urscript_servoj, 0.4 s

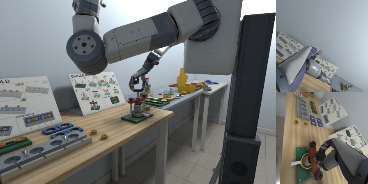R joints 105 50 -132 129 -141 37 -114, 437 -132 186, -1 0 -100, 77 64 -1, 37, tips 15 20 124, 24 71 125, 7 73 125, -10 40 61, -21 39 55. L joints 62 35 -13 117 63 -85 96, 552 138 606, 24 -91 -34, -95 -29 9, 96, tips 15 12 123, 21 -106 124, 4 -106 125, -13 -107 122, -28 -104 102. Torso joints 837. Base. Camera 2 779 368, 42 -89 -19, -90 -43 1
servoj([1.8343, 0.8774, -2.3088, 2.2555, -2.4603, 0.6438, -1.9972]) # right
rq_move(157) # right
set_thumb([0.015, 0.020, 0.124]) # right
set_index([0.024, 0.071, 0.125]) # right
set_middle([0.007, 0.073, 0.125]) # right
set_ring([-0.010, 0.040, 0.061]) # right
set_little([-0.021, 0.039, 0.055]) # right
servoj([1.0851, 0.6106, -0.2285, 2.0425, 1.1005, -1.4888, 1.6795]) # left
rq_move(0) # left
set_thumb([0.015, 0.012, 0.123]) # left
set_index([0.021, -0.106, 0.124]) # left
set_middle([0.004, -0.106, 0.125]) # left
set_ring([-0.013, -0.107, 0.122]) # left
set_little([-0.028, -0.104, 0.102]) # left
set_torso([0.837])
set_base([0.000, 0.000, 0.0000])

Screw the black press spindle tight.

servoj([1.5994, 0.6889, -2.0401, 2.3065, -2.4816, 1.4565, -1.1386]) # right
rq_move(197) # right
set_thumb([0.017, 0.047, 0.117]) # right
set_index([0.022, 0.059, 0.123]) # right
set_middle([0.006, 0.060, 0.121]) # right
set_ring([-0.010, 0.040, 0.058]) # right
set_little([-0.021, 0.039, 0.053]) # right
servoj([1.0884, 0.6098, -0.2294, 2.0407, 1.1009, -1.4902, 1.6800]) # left
set_torso([0.836])
set_base([0.000, 0.000, -0.0002])
